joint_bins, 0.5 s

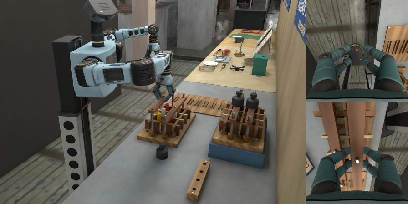R joints 100 24 -93 107 -80 87 99, 389 -17 160, -2 1 -100, -96 27 3, 21, tips 19 -18 130, 19 19 131, -19 19 130, -19 -18 130. L joints 80 117 -65 120 -78 101 -16, 272 498 217, 0 0 -100, 94 -35 0, 28, tips 18 22 131, 19 -22 131, -19 -22 131, -19 21 131. Torso joints 685. Base. Camera 488 -1312 693, -11 91 -39, 99 12 0

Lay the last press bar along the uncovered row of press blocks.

124 128 124 129 123 124 128 15 128 128 128 128 128 128 128 128 128 128 128 128 128 128 128 128 128 128 128 64 128 128 128 128 128 128 128 128 128 128 128 128 128 128 128 128
